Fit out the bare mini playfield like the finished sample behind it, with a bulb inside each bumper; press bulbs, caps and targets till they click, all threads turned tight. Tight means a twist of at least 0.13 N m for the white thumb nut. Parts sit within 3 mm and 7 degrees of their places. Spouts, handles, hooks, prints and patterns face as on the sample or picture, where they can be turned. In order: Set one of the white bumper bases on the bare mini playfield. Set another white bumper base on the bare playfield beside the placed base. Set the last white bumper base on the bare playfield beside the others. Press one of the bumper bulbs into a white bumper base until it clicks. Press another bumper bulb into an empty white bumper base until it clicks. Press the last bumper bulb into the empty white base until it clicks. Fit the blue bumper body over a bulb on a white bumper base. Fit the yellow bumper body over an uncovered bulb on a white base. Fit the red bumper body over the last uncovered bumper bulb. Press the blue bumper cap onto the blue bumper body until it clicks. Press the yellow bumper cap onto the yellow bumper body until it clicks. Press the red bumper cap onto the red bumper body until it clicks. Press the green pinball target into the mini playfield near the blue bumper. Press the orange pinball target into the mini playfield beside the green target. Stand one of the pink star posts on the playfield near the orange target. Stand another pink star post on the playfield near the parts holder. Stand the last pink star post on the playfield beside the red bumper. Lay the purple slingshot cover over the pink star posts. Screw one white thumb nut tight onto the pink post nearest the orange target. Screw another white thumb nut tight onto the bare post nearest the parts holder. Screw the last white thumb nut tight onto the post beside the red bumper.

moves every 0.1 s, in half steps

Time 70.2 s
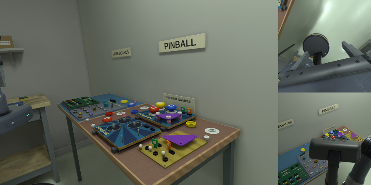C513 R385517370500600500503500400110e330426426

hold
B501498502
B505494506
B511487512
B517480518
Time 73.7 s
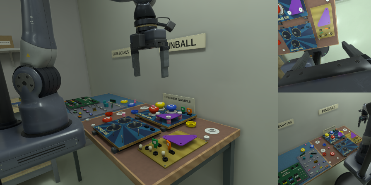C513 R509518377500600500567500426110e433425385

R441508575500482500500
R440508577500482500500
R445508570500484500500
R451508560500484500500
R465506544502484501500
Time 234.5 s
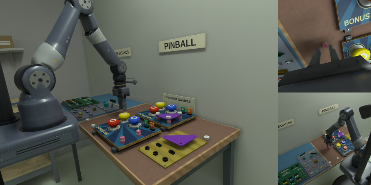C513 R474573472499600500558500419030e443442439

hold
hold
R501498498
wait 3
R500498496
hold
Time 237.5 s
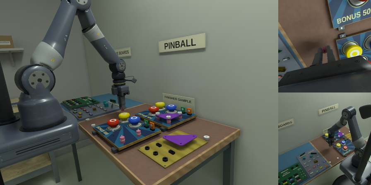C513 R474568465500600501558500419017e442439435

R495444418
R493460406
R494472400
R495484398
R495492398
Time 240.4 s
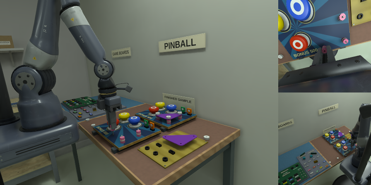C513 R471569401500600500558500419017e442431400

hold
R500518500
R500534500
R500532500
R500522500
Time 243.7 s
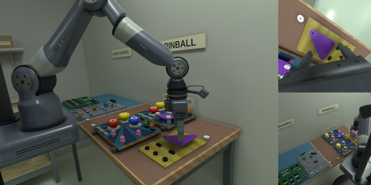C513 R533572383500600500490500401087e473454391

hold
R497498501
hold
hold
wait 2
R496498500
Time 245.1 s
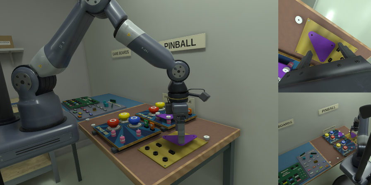C513 R533574383500600500488500401087e475456390

R500520500
R498516499
R498510499
hold
hold
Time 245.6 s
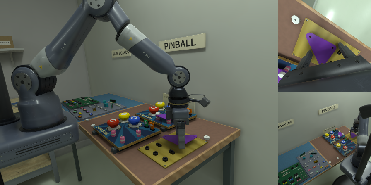C513 R533579383500600500488500401087e477458390

R500500500501500498496
hold
R497498501500500500496
R497498501
R498498499500500500496
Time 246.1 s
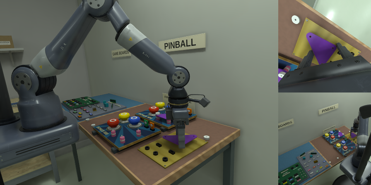C513 R534579383500600500488500401079e476458390

hold
R498498499500500500496
hold
hold
hold
R491482501500500500496
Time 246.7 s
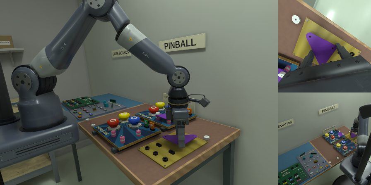C513 R534579383500600501488501401074e476458390

R480466502
R456454508
R429454514
R414460519500502500500
R407468520
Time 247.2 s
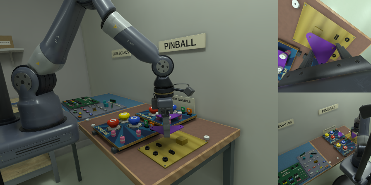C513 R520569386501600500488501401073e465445392

R404476518
R403482520499502502500
R400490521
R403496520500502500500
R412506518
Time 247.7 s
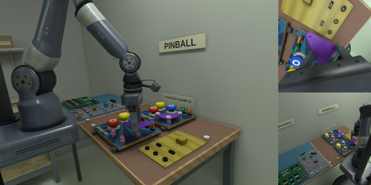C513 R493565391501600500486500401073e449434395

R429514514502502501500
R453520509
R474520505499502502500
R490514502
hold
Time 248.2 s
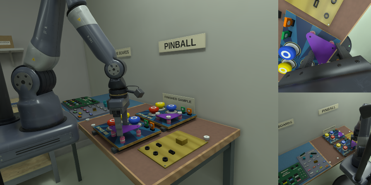C513 R482569393500600500484500401073e448433396

hold
hold
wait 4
R503504499
R503510497
R502512496
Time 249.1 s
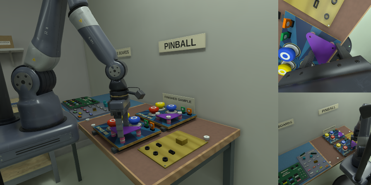C513 R483570393500600500484500401073e449434396

R501510498
R500506500501500498500
R500504500
hold
hold
hold
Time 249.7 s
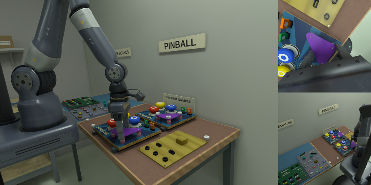C513 R483572393501600500484500401073e451435395

R497504501
R497506501
R498506499
R500504500
hold
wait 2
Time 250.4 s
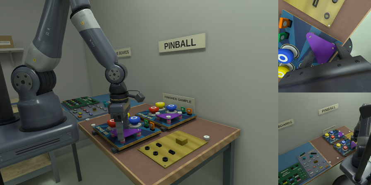C513 R483573393500600500485500401073e452436395

R500502500500500500510
hold
hold
hold
hold
hold
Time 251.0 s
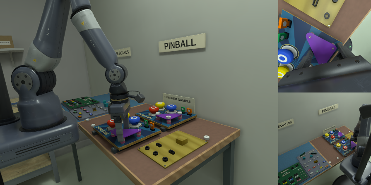C513 R483574393500600500485500401083e452436395

R498488499
R498476499500498500496
R494470504500484500500
R490470513500470500496
R479474526500466500500
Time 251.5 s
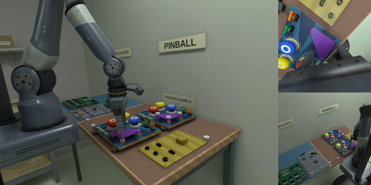C513 R481567395501600500499500400075e446432396

R469476539500464500496
R460480549500462500500
R455484555500462500496
R455490557500464500500
R455492557501464503496
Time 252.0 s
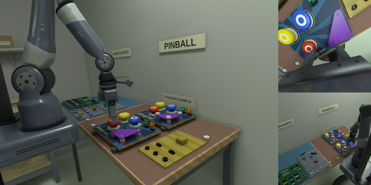C513 R470563409501600500533500406064e435428403

R455494557501462503500
R454496559500462500496
R455498557500464500500
R457498558502464501496
R456500560502462501500
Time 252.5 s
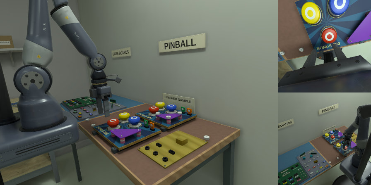C513 R457562425500600500564500423055e427426409

R456502560502462501496
R455504557502462501500
R455504557502462501496
R455504557502462501500
R456506560502462501496
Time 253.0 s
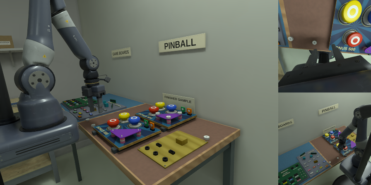C513 R445563441500600500587500451044e422426416

R456510560500462500500
R456510560500462500496
R456512560502462501500
R457514556501464503496
R457518558501462503500
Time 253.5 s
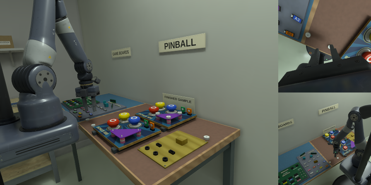C513 R432567457500600500599500484035e419429427

R459520557502462501497
R461524553502462501500
R465526544500464500500
R473530534500464500500
R481530525502464501500
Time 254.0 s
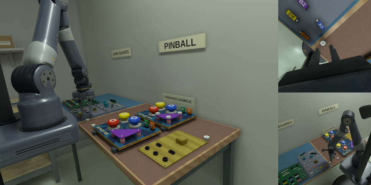C513 R423574469500600500598500520032e416434441

R490524513502464501500
R496516505500468500500
R500508500500480500500
R501502498
hold
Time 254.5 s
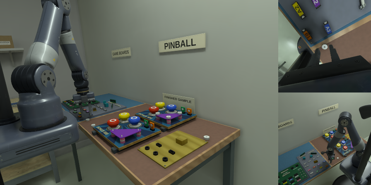C513 R422577470500600500592500538032e416437447

hold
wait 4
R502510496
R502520494
R502522496
R501520498
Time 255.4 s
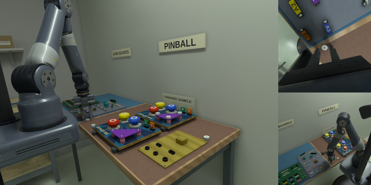C513 R422581470500600500592500538032e417440450

R500514500
R501510498500500500468
R501506498
hold
hold
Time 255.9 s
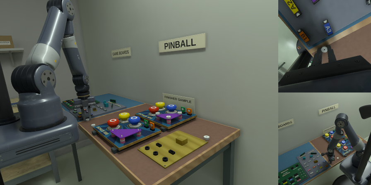C513 R422583470500600500592500538019e418442453

hold
R503480497
R508458490
R524438473502498501500
R542428457500494500500
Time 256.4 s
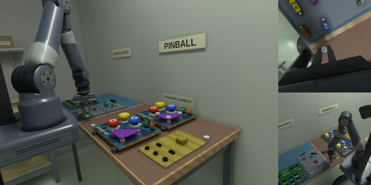C513 R425575468500600501592500539019e418436443

R557436441500488500500
R567452432500484500500
R574466427498478499500
R578474422498474499500
R579482420498470499500
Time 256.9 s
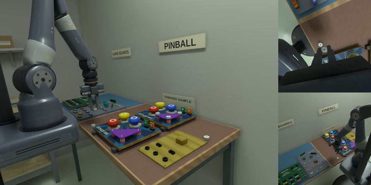C513 R443563450499600501584500554019e422427421

R579488420498468499500
R580494421498466499500
R580498421499464497500
R580500421499464497500
R580502423498464499500
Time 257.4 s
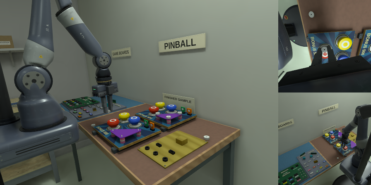C513 R464561429500600501563499577019e430427411

R578508422498464499500
R580510423498466499500
R580512421498470499500
R580514421498472499500
R573518428499476497500
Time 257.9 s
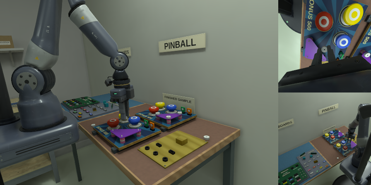C513 R486563408499600501538500592019e444432403

R565518438499480497500
R547518455498486499500
R529514471500490500500
R514508486
hold
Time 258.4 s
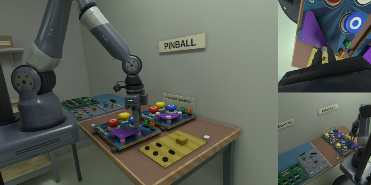C513 R497567397500600501527499596019e453436398

hold
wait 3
R499500502
hold
R497500501
hold
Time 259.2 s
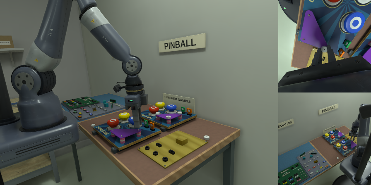C513 R497568397500600501527499596019e453436398

hold
R500504500
R500510500
R500512500
R498512499
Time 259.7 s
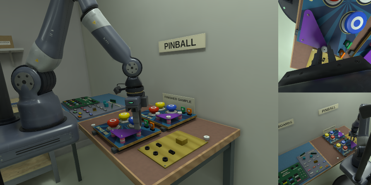C513 R497569397500600501527499596019e454437398

R498508499
R498506499
hold
hold
R498504499500546500500
R498504499500592500500
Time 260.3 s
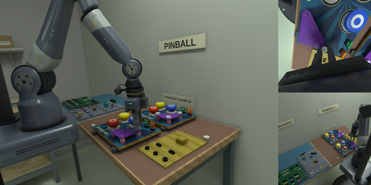C513 R497570397500600501539499592019e455438398

R498504499500610500500
R498504499500612500500
R497504501500612500500
R497504501500614500500
R499504502500614500500
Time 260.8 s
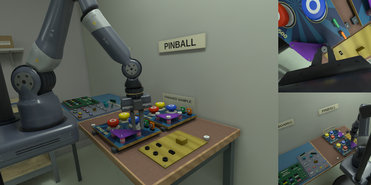C513 R496570397501600500599499513019e455438398

R499504502500612500500
R499504502502612501500
R499504502502612501500
R499504502502614501500
R499504502502614501500
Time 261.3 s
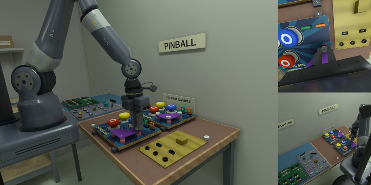C513 R496570397500600500561499421019e455438398

R499504502502612501500
R499504502502612501500
R500504500502612501500
R500504500503614499500
R500504500501614498500
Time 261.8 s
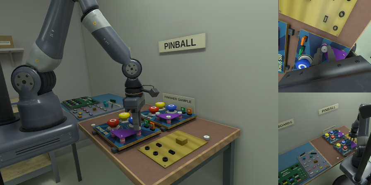C513 R496570397500600500463500407019e455438398

R500504500501612498500
R500504500501614498500
R500504500501614498500
R500504500501614498500
R500504500501612498500
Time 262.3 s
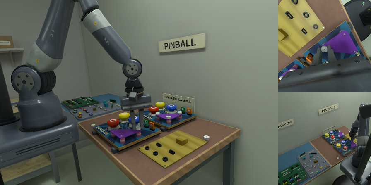C513 R496570398499600500401499485019e455438398

R500502500501614498500
R500502500499614497500
R501502498498612499500
R501502498498612499500
R499502497498614499500
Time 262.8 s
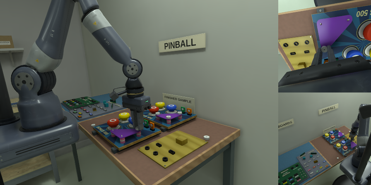C513 R497570398500600501437499578019e455438398

R498502499498606499500
R498502499498566499500
R498502499498526499500
hold
hold
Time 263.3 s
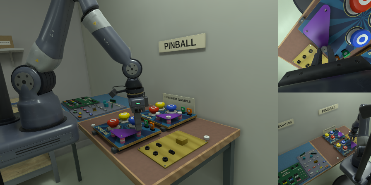C513 R497570397500600501484499599019e455438398

R498502499498454499510
R498502499498406499508
R498502499500388500500
R500500500500390500500
R500498500500390500500
